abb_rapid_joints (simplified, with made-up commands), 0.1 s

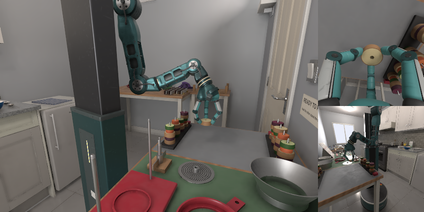R joints 60 1 113 -21 -79 -150, 223 -328 980, 0 -1 -100, 4 100 -1, 43, tips 0 -28 152, 28 16 152, -25 14 151. Torso joints 840. Base. Camera -469 -625 1231, 75 62 -25, 64 -77 -2
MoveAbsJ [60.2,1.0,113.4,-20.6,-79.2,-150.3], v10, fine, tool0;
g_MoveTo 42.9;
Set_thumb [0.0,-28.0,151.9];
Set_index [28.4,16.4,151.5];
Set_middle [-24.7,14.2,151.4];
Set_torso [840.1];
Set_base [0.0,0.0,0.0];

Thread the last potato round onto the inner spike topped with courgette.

MoveAbsJ [51.5,-4.2,122.2,-25.0,-86.0,-144.5], v400, fine, tool0;
g_MoveTo 28.0;
Set_thumb [0.0,-5.6,141.8];
Set_index [0.8,0.2,138.0];
Set_middle [1.0,-0.6,137.7];
